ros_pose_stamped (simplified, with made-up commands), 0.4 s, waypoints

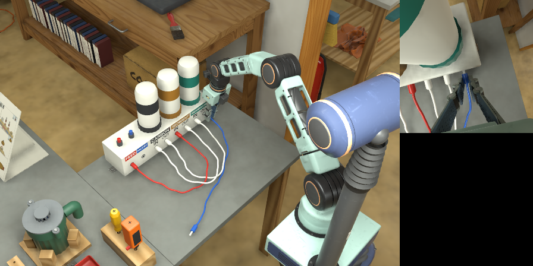R 663 -181 57, 20 0 -98, 0 -100 0, 14. Base. Camera -287 819 1422, 49 -48 -73, -71 -71 0
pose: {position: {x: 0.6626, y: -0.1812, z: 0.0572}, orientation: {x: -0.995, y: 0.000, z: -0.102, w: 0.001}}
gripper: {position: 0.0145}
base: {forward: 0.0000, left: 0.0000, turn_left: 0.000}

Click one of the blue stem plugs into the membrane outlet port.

pose: {position: {x: 0.6916, y: -0.1807, z: 0.0580}, orientation: {x: -0.992, y: 0.000, z: -0.123, w: 0.001}}
gripper: {position: 0.0000}
base: {forward: -0.0002, left: 0.0000, turn_left: 0.000}
